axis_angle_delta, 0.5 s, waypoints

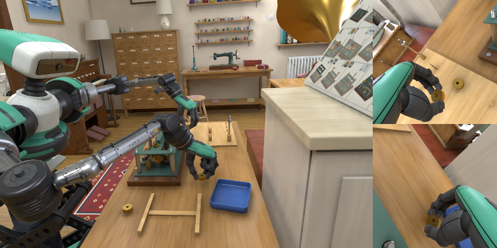R 669 -120 33, -1 1 -100, 89 45 0, 18, tips 16 30 124, 23 62 125, 7 63 126, -11 43 56, -22 42 51. L 606 242 67, -1 0 -100, -91 42 1, 17, tips 15 -31 124, 24 -63 125, 6 -63 125, -10 -43 56, -22 -42 51. Base. Camera 690 -790 435, -8 94 -33, 100 7 -6

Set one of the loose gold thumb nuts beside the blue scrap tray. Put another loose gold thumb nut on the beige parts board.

right position: 0.1 0.0 -1.7; rotation: -0.01 -0.04 -1.00 2.3; gripper: 0.3; thumb: 0.0 1.5 -0.4; index: -0.1 -0.7 -0.2; middle: 0.0 -0.9 -0.3; ring: 0.0 0.0 0.0; little: 0.1 -0.1 0.0
left position: 0.1 1.0 -4.2; rotation: -0.12 -0.40 -0.91 0.7; gripper: 0.2; thumb: 0.0 -1.7 -0.5; index: -0.1 0.7 -0.2; middle: 0.0 0.8 -0.3; ring: 0.0 0.0 0.0; little: 0.1 0.1 0.1
base: 0.0 0.0 0.0
